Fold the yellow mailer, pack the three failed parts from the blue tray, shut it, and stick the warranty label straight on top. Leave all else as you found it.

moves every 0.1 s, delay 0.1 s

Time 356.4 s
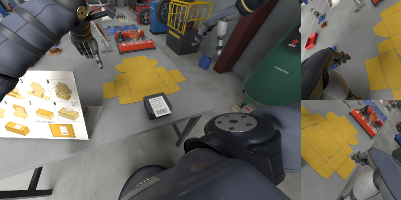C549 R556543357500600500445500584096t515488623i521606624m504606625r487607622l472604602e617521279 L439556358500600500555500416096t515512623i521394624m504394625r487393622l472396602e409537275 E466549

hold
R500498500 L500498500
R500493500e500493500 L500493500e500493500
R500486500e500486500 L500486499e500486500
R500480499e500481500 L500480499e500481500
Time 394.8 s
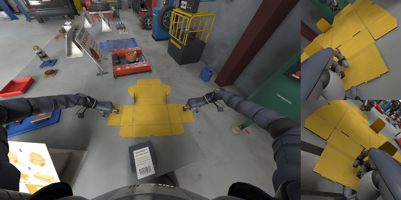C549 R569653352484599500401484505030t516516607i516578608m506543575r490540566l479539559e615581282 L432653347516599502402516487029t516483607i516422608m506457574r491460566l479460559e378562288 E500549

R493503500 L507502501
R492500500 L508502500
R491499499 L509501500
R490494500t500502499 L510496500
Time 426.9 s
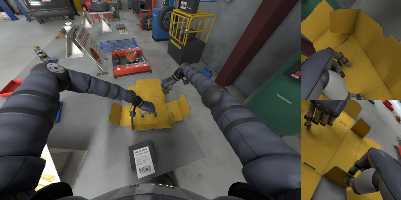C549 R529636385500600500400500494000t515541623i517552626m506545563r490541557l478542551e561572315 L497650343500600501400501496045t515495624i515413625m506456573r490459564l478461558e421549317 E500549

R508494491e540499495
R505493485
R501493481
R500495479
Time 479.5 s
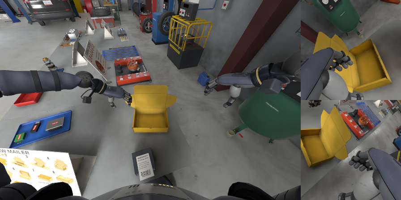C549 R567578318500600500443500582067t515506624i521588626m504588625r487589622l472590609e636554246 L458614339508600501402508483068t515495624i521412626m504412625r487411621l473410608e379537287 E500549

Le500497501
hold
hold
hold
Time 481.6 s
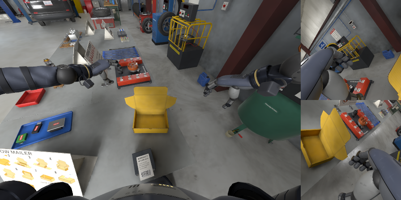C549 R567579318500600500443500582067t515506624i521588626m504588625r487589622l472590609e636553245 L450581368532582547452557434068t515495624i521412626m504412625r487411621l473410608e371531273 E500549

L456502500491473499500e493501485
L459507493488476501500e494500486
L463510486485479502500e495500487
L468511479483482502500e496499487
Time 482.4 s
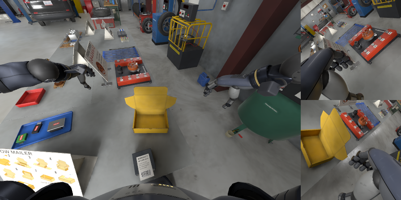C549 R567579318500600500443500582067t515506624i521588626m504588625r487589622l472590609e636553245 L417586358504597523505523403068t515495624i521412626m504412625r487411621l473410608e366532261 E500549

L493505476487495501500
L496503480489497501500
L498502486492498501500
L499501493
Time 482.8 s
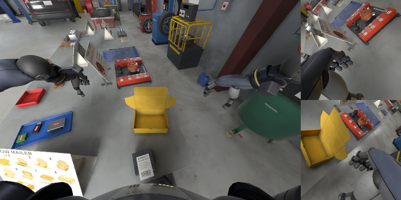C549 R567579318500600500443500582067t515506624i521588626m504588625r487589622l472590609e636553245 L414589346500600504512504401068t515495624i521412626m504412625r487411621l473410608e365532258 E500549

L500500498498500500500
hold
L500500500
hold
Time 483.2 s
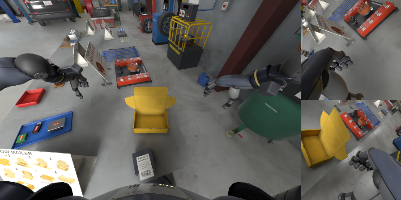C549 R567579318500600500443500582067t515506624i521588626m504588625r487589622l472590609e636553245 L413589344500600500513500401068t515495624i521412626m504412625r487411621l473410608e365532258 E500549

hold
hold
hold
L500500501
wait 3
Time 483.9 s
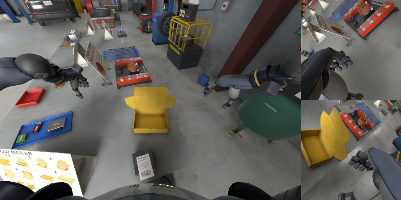C549 R567579318500600500443500582067t515506624i521588626m504588625r487589622l472590609e636553245 L413589344500600500513500401068t515495624i521412626m504412625r487411621l473410608e365532258 E500549

E510500
E536500
E569500
E597500
E609500
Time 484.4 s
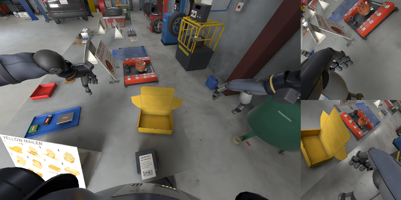C549 R577579309500600500454500589067t515506624i521588626m504588625r487589622l472590609e637553227 L428589354500600500501500400068t515495624i521412626m504412625r487411621l473410608e369532274 E507549

E602500
E575500
hold
hold
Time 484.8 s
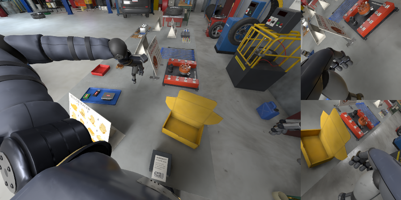C549 R603579268500600500496500600067t515506624i521588626m504588625r487589622l472590609e623553169 L487589372500600500459500409068t515495624i521412626m504412625r487411621l473410608e400532324 E532549

hold
hold
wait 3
B500500498
B499500493
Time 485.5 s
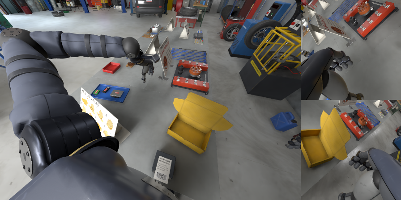C549 R605579261500600500502500600067t515506624i521588626m504588625r487589622l472590609e619553162 L496589372500600500453500412068t515495624i521412626m504412625r487411621l473410608e406532330 E536549

B498500485
B496500477
B495500470
L501499498 B495500463
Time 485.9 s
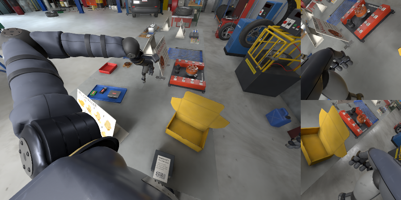C549 R605579261500600500502500600067t515506624i521588626m504588625r487589622l472590609e619553161 L496590372500600500453500412068t515495624i521412626m504412625r487411621l473410608e406532330 E536549

B494500456
R501500499 L501500500 B493500449
B492500444
B491501438
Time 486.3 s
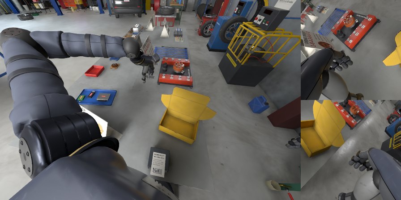C549 R605579261500600500502500600067t515506624i521588626m504588625r487589622l472590609e619553161 L496589372500600500453500412068t515495624i521412626m504412625r487411621l473410608e406531330 E536549

B490501433
B490501429
L500500500 B490501426
B490501422
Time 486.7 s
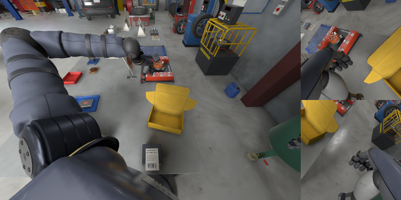C549 R605579261500600500502500600067t515506624i521588626m504588625r487589622l472590609e618553161 L496589372500600500453500412068t515495624i521412626m504412625r487411621l473410608e406531330 E536549

L501500500 B489501420
B489501418
B489501418
B489501418
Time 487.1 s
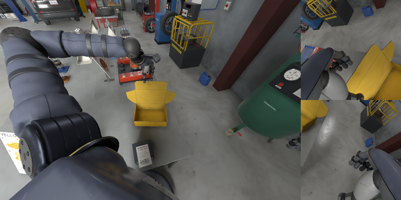C549 R605579261500600500502500600067t515506624i521588626m504588625r487589622l472590609e618553161 L496590372500600500453500412068t515495624i521412626m504412625r487411621l473410608e406531330 E536549

B489501419
B489501421
B490501423
B490501426
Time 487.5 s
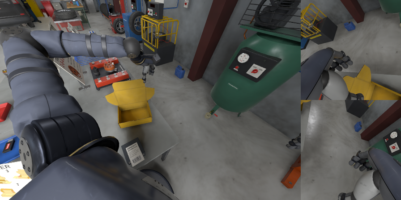C549 R605579261500600500502500600067t515506624i521588626m504588625r487589622l472590609e618553161 L496589372500600500453500412068t515495624i521412626m504412625r487411621l473410608e406531330 E536549

L499500500 B491501430
B491501435
B492501440
B493501445
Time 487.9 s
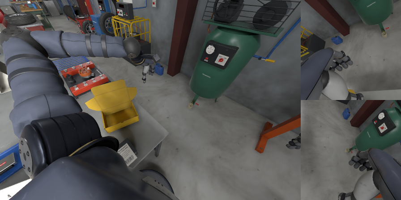C549 R605579261500600500502500600067t515506624i521588626m504588625r487589622l472590609e618553161 L496589372500600500453500412068t515495624i521412626m504412625r487411621l473410608e406531330 E536549

B494501452
L499500501 B495501458
R499500501 B496501466
B497501473
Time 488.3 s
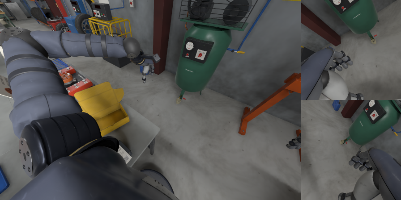C549 R605579261500600500502500600067t515506624i521588626m504588625r487589622l472590609e618553161 L496589372500600500453500412068t515495624i521412626m504412625r487411621l473410608e406531330 E536549

B498501481
L499500500 B499501488
R500500502 L498500500 B498501496
B491501503
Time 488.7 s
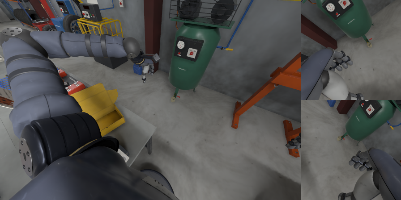C549 R605579261500600500502500600067t515506624i521588626m504588625r487589622l472590609e619553161 L496589372500600500453500412068t515495624i521412626m504412625r487411621l473410608e406531330 E536549

L499500500 B480501509
B467501519
R496497494 B457500529
L495497495 B448498535
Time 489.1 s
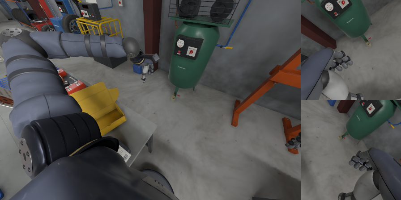C549 R605580261500600499502501600067t515506624i521588626m504588625r487589622l472590609e617553160 L495590372499600499453499412068t515495624i521412626m504412625r487411621l473410608e404531328 E536549

R496498498 B441498538
L498500500 B437497537
B435497537
B436496535
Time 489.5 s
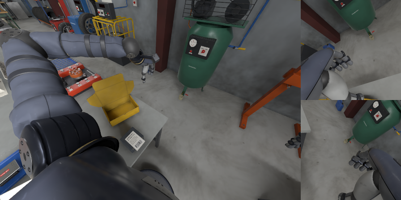C549 R605579261500600500502500600067t515506624i521588626m504588625r487589622l472590609e619553161 L495589372500600500453500412068t515495624i521412626m504412625r487411621l473410608e406532330 E536549

B439496532
B445497527
B452497521
B462497517
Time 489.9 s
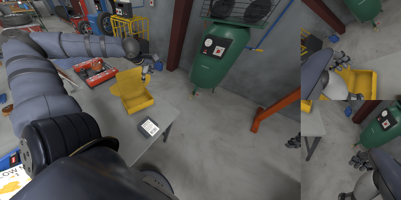C549 R605579262500600500502500600067t515506624i521588626m504588625r487589622l472590609e620553163 L495589372500600500453500412068t515495624i521412626m504412625r487411621l473410608e406532331 E536549

R503502502 L504501502 B474498511
B486498503
L504502503 B497498502
B505498510
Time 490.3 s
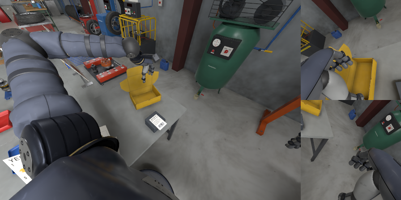C549 R605579262501600500502500600067t515506624i521588626m504588625r487589622l472590609e620553163 L496589372500600500453500412068t515495624i521412626m504412625r487411621l473410608e407532331 E536549

B511498523
L499501502 B516498538
R499499502 B521499551
L497501502 B526500563
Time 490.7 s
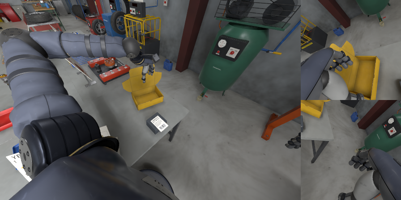C549 R605579261500600500502500600067t515506624i521588626m504588625r487589622l472590609e618553162 L495589372500600500453500412068t515495624i521412626m504412625r487411621l473410608e405532331 E536549

R499500503 B529500571
L500501502 B531501578
B533501584
B534502586
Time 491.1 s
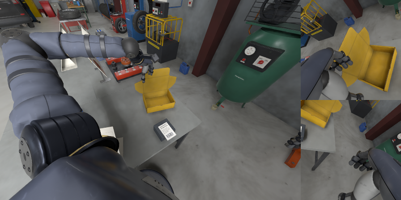C549 R605579262500600500502500600067t515506624i521588626m504588625r487589622l472590609e619553162 L495589372500600500453500412068t515495624i521412626m504412625r487411621l473410608e405532330 E536549

L498500500 B533502585
B532502582
B530502575
B527502569
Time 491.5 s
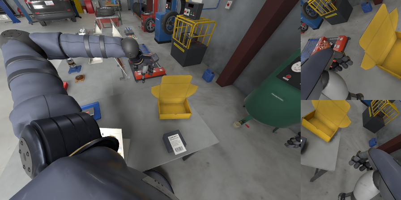C549 R605579262500600500502500600067t515506624i521588626m504588625r487589622l472590609e619553162 L495589372500600500453500412068t515495624i521412626m504412625r487411621l473410608e405532329 E536549

B523501559
L500499499 B519501547
R499499498 B513501534
R500499497 L501499498 B507500520
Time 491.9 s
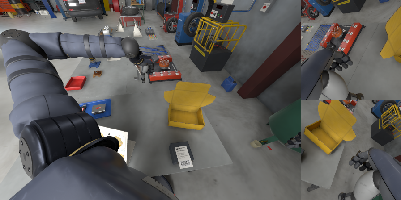C549 R605579262500600499502501600067t515506624i521588626m504588625r487589622l472590609e619553162 L495590372500600500453500412068t515495624i521412626m504412625r487411621l473410608e405532329 E536549

hold
L501498497
hold
hold
